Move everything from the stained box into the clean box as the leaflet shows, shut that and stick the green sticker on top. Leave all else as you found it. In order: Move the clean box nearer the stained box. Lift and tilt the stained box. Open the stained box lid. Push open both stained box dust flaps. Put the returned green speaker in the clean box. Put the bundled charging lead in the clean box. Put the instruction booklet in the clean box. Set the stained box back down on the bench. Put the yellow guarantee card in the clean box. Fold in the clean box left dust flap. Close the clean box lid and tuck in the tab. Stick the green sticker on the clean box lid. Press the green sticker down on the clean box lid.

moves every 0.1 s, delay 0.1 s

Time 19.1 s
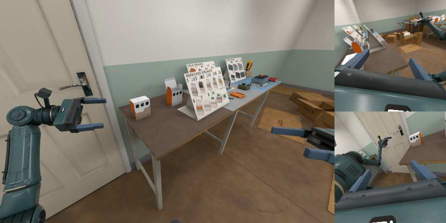C531 R576552304404506527527527592110e613597234 L441554342595510529524536410110e404601274

hold
R500498500 L500498500
R500492500e500492500 L500492500e500492500
R500484500e500483500 L500483500e500483500
R500477500e501477500 L500477500e500477501
R500473500e502476502 L500473500e499476502
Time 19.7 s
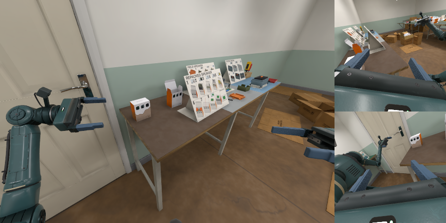C531 R576552304404506527527527592110e613598234 L441554342595510529524536410110e404602275

R500475500e501477502 L500476500e499477501
R500478500e500478500 L500478500e499478500
R500479500e500479499 L500479500e500479500
R500479500e500479500 L500479500e500479500
R500479500e500480500 L500480500e500480500
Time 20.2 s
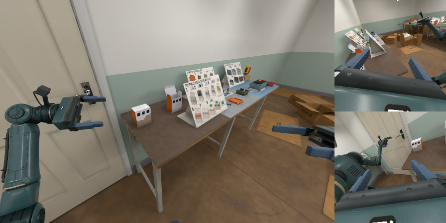C531 R576551304404507527527527592110e614597235 L441552342595510529524536410110e404601275

R500481500e499480500 L500481500e500480499
R500486500e497482498 L500485500e502482497
R500493500e497490498 L500493500e502490497
hold
hold
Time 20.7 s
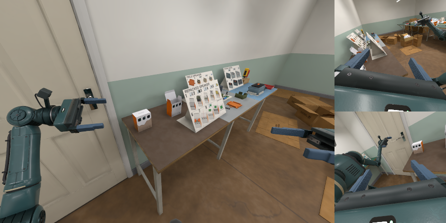C531 R576553304404506527527527592110e613597234 L441555342595510529524536410110e404601274

hold
hold
R500500500
B502498502
B506494504
B510490508
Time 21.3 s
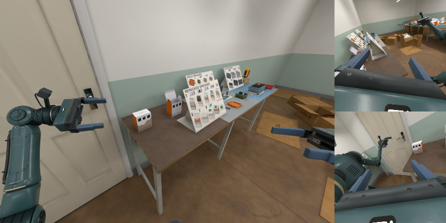C531 R576552304404507527527527592110e613597234 L441554342595510529524536410110e404601274

B514486511
B519482515
B523478518
B526474521
B529471523
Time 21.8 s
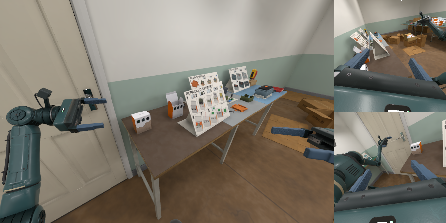C531 R576552304404507527527527592110e612597232 L441554342595510529524536410110e403601274

B532469525
B535466527
B537464529
B538463530
B539463530
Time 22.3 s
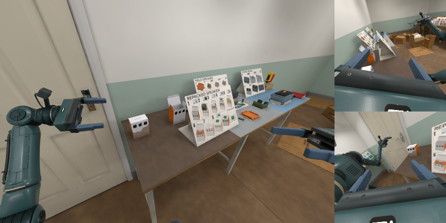C531 R576552304404506527527527592110e611597231 L441554342595510529524536410110e402601273

B539463531
B539463531
B538464530
B537464529
B535466527
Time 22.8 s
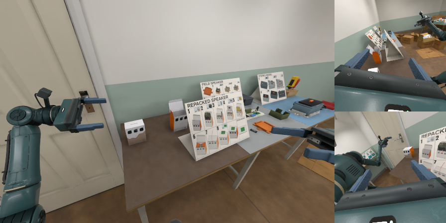C531 R576552304404506527527527592110e611597231 L441554342595510529524536410110e403601273

B533468525
B530471524
B527474522
B523477519
B520481515
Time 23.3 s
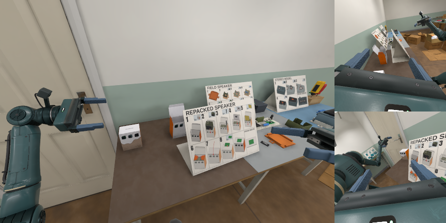C531 R576552304404506527527527592110e612597232 L441554342595510529524536410110e403601274

B516485512
B511489509
B506493506
hold
hold
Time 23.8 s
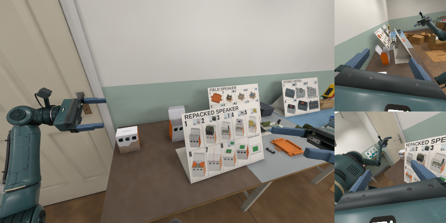C531 R576552304404506527527527592110e613597234 L441554342595510529524536410110e404601274

L502502502499500501474
L518512512495499505500
L534523524491498509500
L544530531489498512500
L546532532488498513500
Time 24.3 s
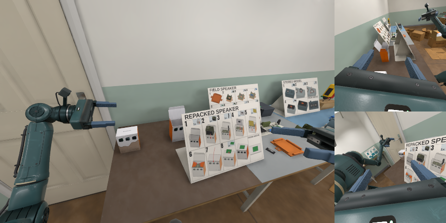C531 R576552304404506527527527592110e613597234 L449559347594518529522532408088e405600277

L545531531489497513500
L544530531489497513500
L544530531489497513500
L545531531488497513500
L544531530488497513500
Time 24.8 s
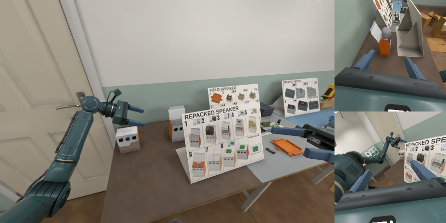C531 R576552304404507527527527592110e613597234 L475577365584548525520515403084e413594289

L543529530489498513500
L543529529489498513500
L540528527490497512500
L526518518493498508500
L511507508
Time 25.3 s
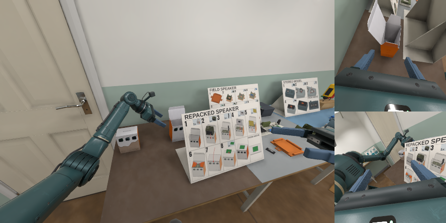C531 R576552304404506527527527592110e613597234 L497592380570569516522501402084e432582304

L502501502500499501500
hold
hold
hold
L509516501500500500490
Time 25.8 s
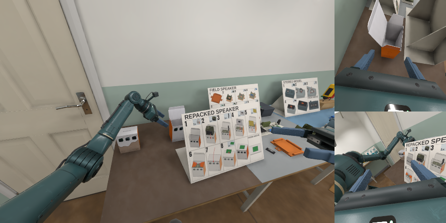C531 R576552304404506527527527592110e613597234 L498593381569571516523500403084e435580306

L517531503500499500500
L522536504
L520530505
L519525504
L519521504
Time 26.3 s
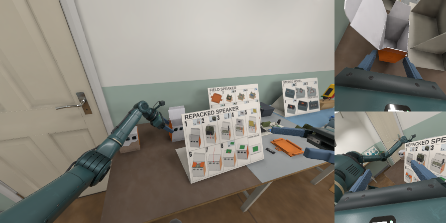C531 R576552304404506527527527592110e613597234 L507607383569571517524500403074e441583305

L519519505
L518519504
L511512503
L504504501
hold
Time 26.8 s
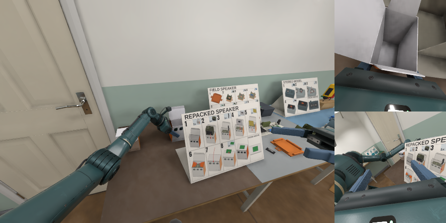C531 R576552304404506527527527592110e613597234 L515616384569571517524500403074e449581306

hold
L500500500500500500497
hold
L500500500500500500497
hold
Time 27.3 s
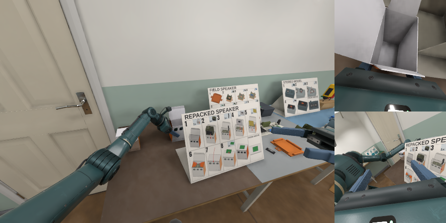C531 R576552304404506527527527592110e613597234 L515616384569571517524500403069e449581306

L500500500500500500497
hold
L500500500500500500497
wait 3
L486491494
L472483488
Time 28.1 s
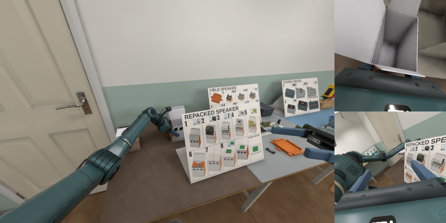C531 R576552304404506527527527592110e613597234 L515616384569571517524500403065e449581306

L464480485
L466480485
L466480484
L466481481
L471484471499503500500
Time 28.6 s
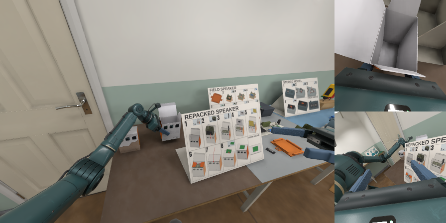C531 R576552304404506527527527592110e613597234 L498606377569571517524501403065e434589301

L479489459499507500500
L490498448500509500500
L499504442500511500500e478520473
L504506439499512500500
L505507439499513500500
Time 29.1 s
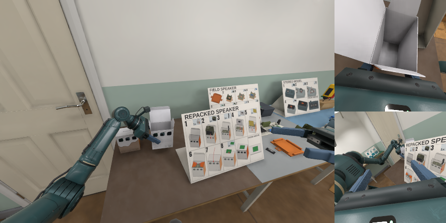C531 R576552304404506527527527592110e613597234 L490602355570571510513501401065e421597290

L504508440499512500500
L503510444499511500500
L503516458500509499500
L502523476500506500500
L501524489
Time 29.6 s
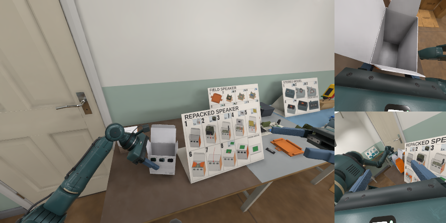C531 R576552304404506527527527592110e613597234 L491607326571571496493501400065e414605276

L500521496499501500515
L500513499
hold
hold
hold
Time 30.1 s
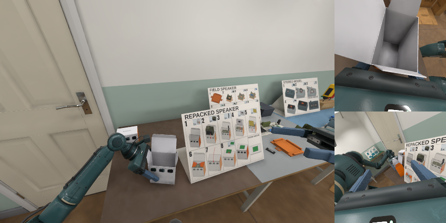C531 R576552304404506527527527592110e613597234 L492616323571571494491500400080e413607271

hold
L490490501
L480480502
L475475502
L475475502
L471473504
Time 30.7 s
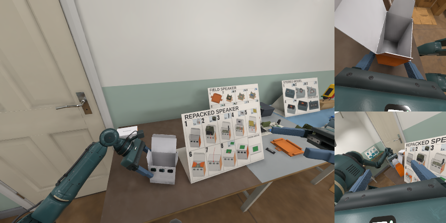C531 R576552304404506527527527592110e613597234 L485609324570571494491500400080e409605272

L465472507500499499504
L456476514500496497500
L448482520500493495500
L445485524501492494500
L443485526501492494500e484490495
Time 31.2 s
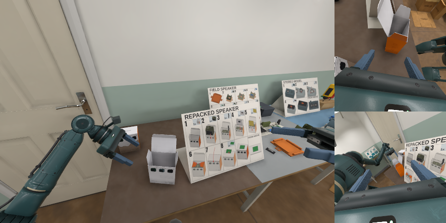C531 R576552304404506527527527592110e613597234 L464596330573568498497500400084e399598272

L443486526501492494500e483486497
L444487527501491493500e478479497
L447494532501490493500
L453504536501489493500
L468517539500489492500
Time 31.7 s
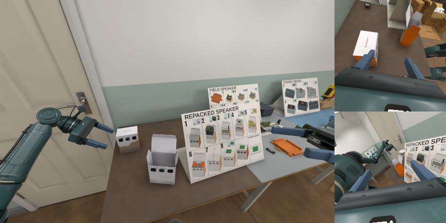C531 R576552304404506527527527592110e613597234 L434590345581558511513501401084e389590271

L481525537500489493500
L492521525500493496500
L498510511501497499500
hold
hold
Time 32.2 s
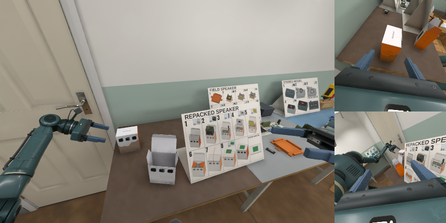C531 R576552304404506527527527592110e613597234 L424598359584550523526500404084e393590276

hold
L500500500
hold
L506509502500500500490
L517524505500502500500
L525533506499503500500
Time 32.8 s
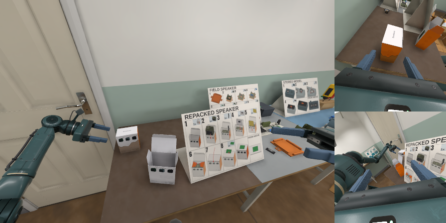C531 R576552304404506527527527592110e613597234 L426600360583550523526500404075e393590276

L527528506
L524520506500501500500
L522516505
L521514505
L522513505
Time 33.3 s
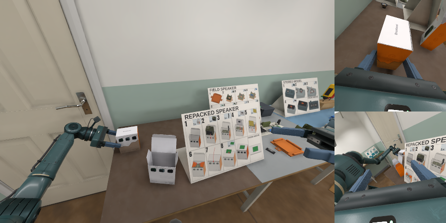C531 R576552304404506527527527592110e613597234 L439613363584550520523500403074e400595278

L517509504
L508505503
L502501501
hold
hold
L500500500500500500497
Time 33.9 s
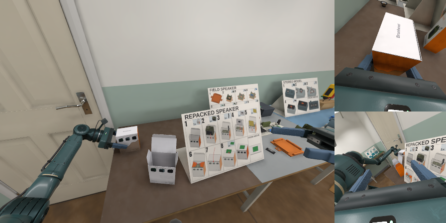C531 R576552304404506527527527592110e613597234 L445616365584550520523500403074e404597279

hold
L500500500500500500497
hold
L500500500500500500497
hold
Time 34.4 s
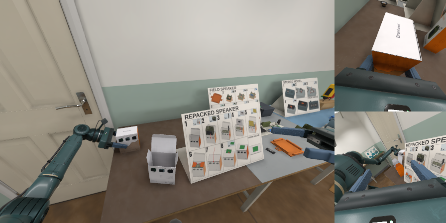C531 R576552304404506527527527592110e613597234 L445616364584550520523500403068e404597279

L500500500500500500497
hold
hold
hold
R475504510499504495500 L500484499500500500497
R450508520497507491500 L500470497500499500500
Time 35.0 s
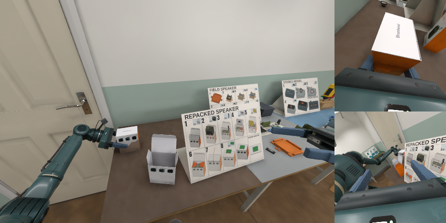C531 R576552304404506527527527592110e613597234 L445616364584550520523500403065e404597279

R440509523497509489500 L502466488501496500500
R440509523497509489500 L505473474500493500500
R440509523497509489500e509484526 L509482461500491499500
R440509523497510489500e506483537 L511491454500489499500
R440508522497510489500e498485548 L512496452500489499500
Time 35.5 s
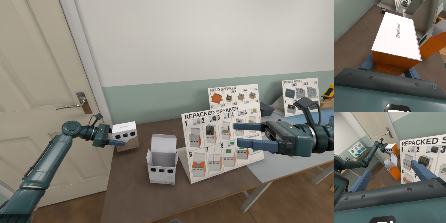C531 R547557316412526539545526586110e616592242 L447603354582550528533500405065e398600268

R440508519497510489500e485489558 L512495453500489500500
R441508513497509489500e472494561 L512494452500488500500
R442508507497509490500e461497560 L512495453500489499500
R444507502498509490500e452497557 L508496470500494499500
R443507497497509490500 L503498489
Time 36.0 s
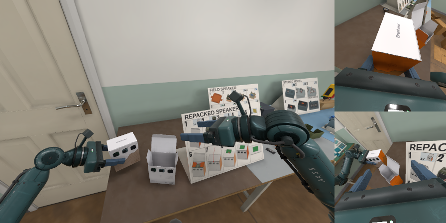C531 R516562324426546550563519575110e606587271 L453601329573550546553500415065e395605238

R441508494497509490500
R439508491497509489500 L500500500
R438507489496508489500e427476540
R438507489496508489500e436459535
R440507489497508489500e443443530
